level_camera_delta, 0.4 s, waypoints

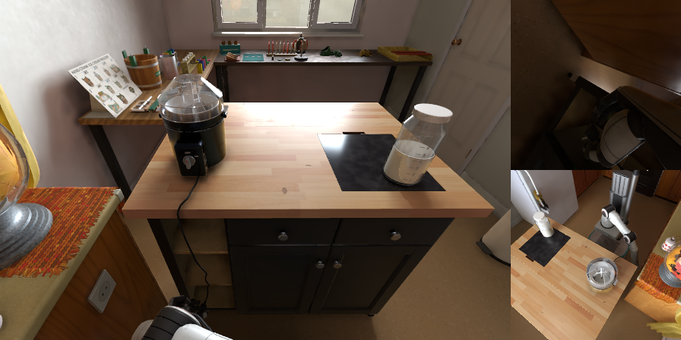R -242 1111 421, 76 43 49, -65 43 63, 52, tips 21 30 177, 33 103 178, 9 104 178, -14 57 93, -30 55 84. Base. Head 0 38. Camera 1398, 0 61 79, 100 0 0

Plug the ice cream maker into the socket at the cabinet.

R500500500500500500490t500505500i500495500m500495500r500500500l500500500 B500500500 E497501
